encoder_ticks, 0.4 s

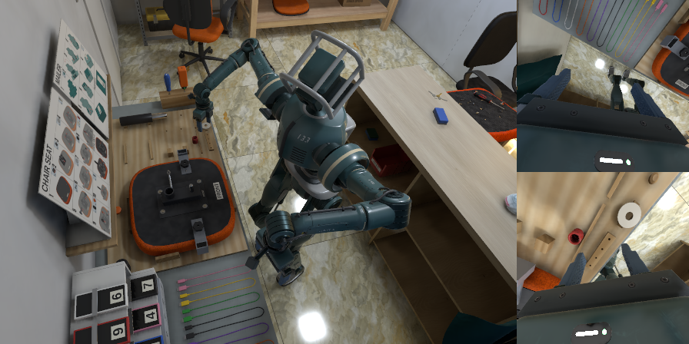R joints 73 107 -95 118 84 -68 70, 255 -494 104, 0 0 -100, -86 -52 0, 66. L joints -29 130 36 89 124 -91 21, 449 366 385, 0 0 -100, 0 -100 0, 110. Torso joints 450. Base. Camera 732 640 1277, -37 -50 -78, -85 52 7
2876,3271,962,3392,3004,1273,2849,66,1720,3522,2457,3064,3458,1015,2291,110,450,0,0,2048

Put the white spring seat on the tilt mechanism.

2884,3306,867,3276,3030,1361,2703,66,1718,3521,2456,3067,3456,1020,2292,110,453,0,0,2048
